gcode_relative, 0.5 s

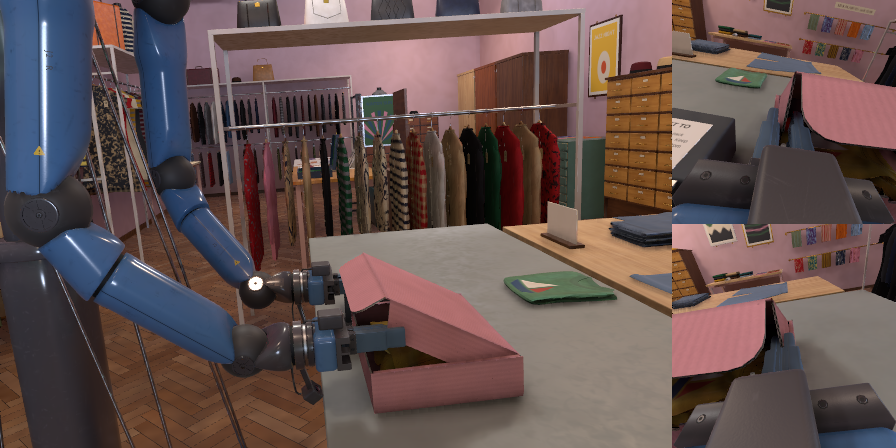R 449 -184 118, 100 1 0, 1 -100 2, 2. L 447 92 116, 100 -2 -1, -2 -100 -3, 15. Base. Camera 325 -892 430, 6 98 -19, 99 -8 -7

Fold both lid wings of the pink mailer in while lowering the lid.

T1 G91 G1 X-0.2 Y-0.8 Z0.8 A-0.2 B0.1 C0.1 S0.1
T2 G91 G1 X-37.3 Y3.0 Z2.1 A-1.4 B6.8 C0.4 S15.0
